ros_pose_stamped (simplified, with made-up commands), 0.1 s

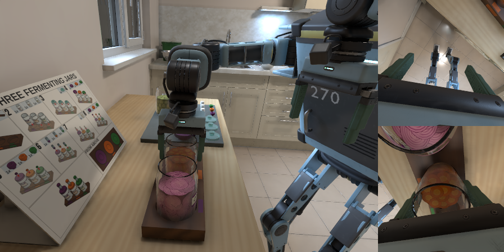R 554 -85 97, 0 0 -100, 92 -40 0, 90. L 336 107 244, 0 0 -100, 0 -100 0, 110. Base. Camera 725 355 396, -36 -84 -41, -93 37 5
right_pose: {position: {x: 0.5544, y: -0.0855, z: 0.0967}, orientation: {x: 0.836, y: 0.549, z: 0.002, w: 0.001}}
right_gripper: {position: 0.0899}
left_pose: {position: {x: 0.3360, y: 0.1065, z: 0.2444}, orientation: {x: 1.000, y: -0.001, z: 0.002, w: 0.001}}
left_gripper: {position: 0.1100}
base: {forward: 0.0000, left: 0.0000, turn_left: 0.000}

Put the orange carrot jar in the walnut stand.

right_pose: {position: {x: 0.5544, y: -0.0855, z: 0.0937}, orientation: {x: 0.836, y: 0.549, z: 0.002, w: 0.001}}
right_gripper: {position: 0.1079}
left_pose: {position: {x: 0.3361, y: 0.1067, z: 0.2442}, orientation: {x: 1.000, y: -0.002, z: 0.002, w: 0.001}}
base: {forward: 0.0001, left: 0.0000, turn_left: 0.000}
